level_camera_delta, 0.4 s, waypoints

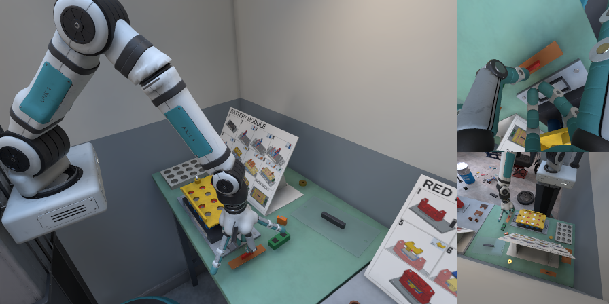R -13 597 510, 8 100 5, -46 -1 89, 20, tips 0 -21 144, 113 -37 129, 10 14 145, -10 13 145, -112 -36 130. Base. Camera 656, -5 49 87, 100 10 0

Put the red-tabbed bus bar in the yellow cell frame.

R504509496500494499493t500501502i500500500m502503502r498503502l500500499
